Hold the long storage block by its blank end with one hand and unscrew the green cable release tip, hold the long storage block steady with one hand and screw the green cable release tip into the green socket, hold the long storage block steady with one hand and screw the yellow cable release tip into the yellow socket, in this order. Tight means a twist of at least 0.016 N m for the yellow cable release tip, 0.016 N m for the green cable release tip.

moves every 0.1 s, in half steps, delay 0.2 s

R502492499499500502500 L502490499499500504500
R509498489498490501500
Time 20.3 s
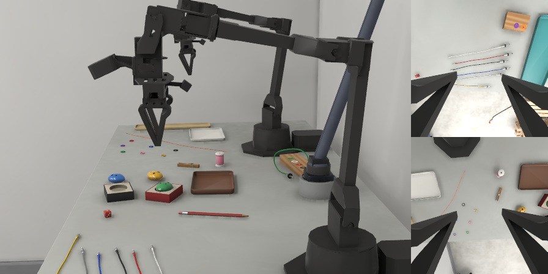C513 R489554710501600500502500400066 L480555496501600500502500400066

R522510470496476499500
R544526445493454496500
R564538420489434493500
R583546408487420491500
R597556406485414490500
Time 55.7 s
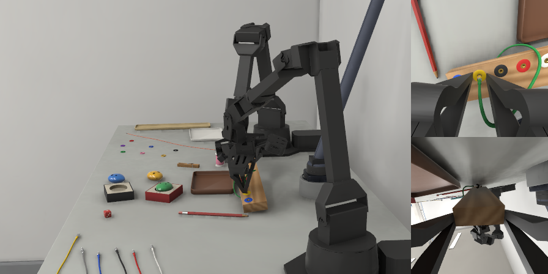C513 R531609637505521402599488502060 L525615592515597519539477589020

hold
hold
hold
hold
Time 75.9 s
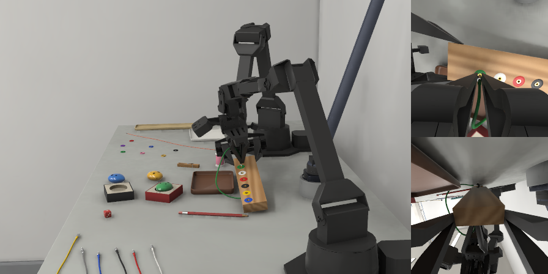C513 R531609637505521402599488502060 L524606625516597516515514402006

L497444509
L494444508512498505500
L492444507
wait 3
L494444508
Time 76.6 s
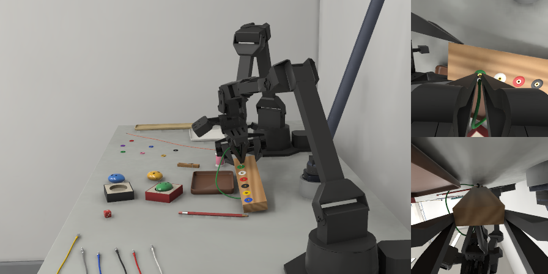C513 R531609637505521402599488502060 L523606625516597517515514402006

hold
hold
L494446508
L493448506
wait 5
L493474506507500502500
L493494504502498501500
L493500504
hold
hold
hold
L495494504502500499500
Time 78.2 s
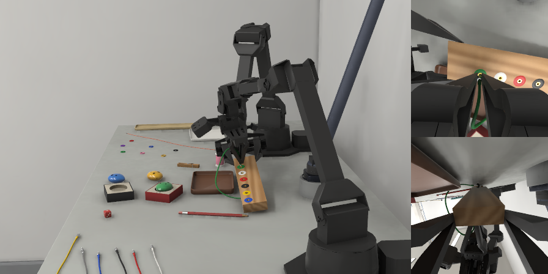C513 R531609637505521402599488502060 L523607626515597517515514402006

hold
hold
L499496496498500499500
L501496489495502497500
L504498486
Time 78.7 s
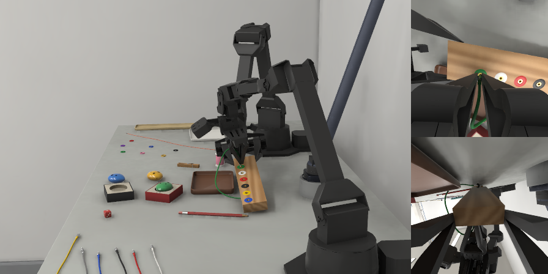C513 R531609637505521402599488502060 L523607626516597517515514402006

hold
L501496489496500499500
hold
hold
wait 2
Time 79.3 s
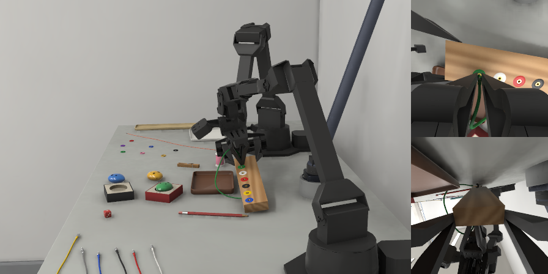C513 R531609636505521402599488503060 L524607625517597515515513402006

hold
L498498494498500501500
L497502497501500502500
L495502497
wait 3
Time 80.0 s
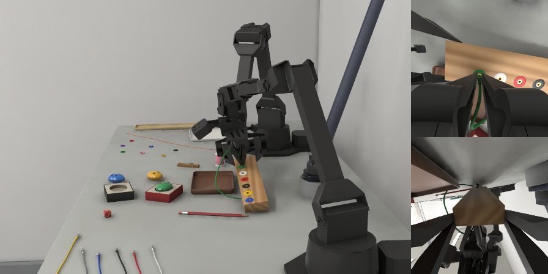C513 R531609636505522402599487503060 L524608625517597516515513402006

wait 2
L499484498502500501500
L501470498505508503500
L502468499511542509500
L502468499519584515500
L502466499525618522500
L500466500528634525500
L500466500528638525500
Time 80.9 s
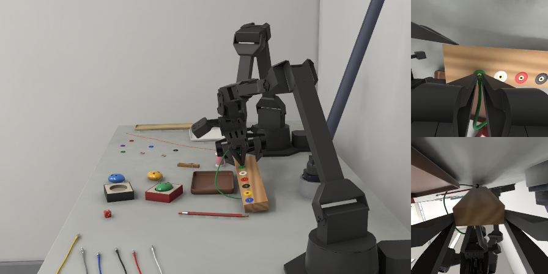C513 R531609636505522402599487503060 L524608625517597516489518402006

L500466500528638525500
L500466500528638525500
L500466500528638525500
L500466500528638525500
